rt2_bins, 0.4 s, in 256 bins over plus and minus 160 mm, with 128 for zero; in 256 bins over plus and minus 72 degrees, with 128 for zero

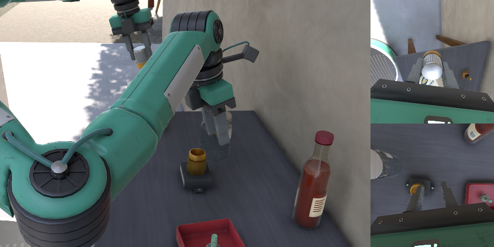R 624 -206 140, 27 4 -96, 23 -97 3, 38. L 515 245 169, 27 0 -96, 91 -32 26, 38. Base. Camera 414 -867 495, 19 88 -44, 98 -19 4

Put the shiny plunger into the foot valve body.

0 153 197 137 128 129 150 168 128 128 128 128 128 128 189 128 128 128
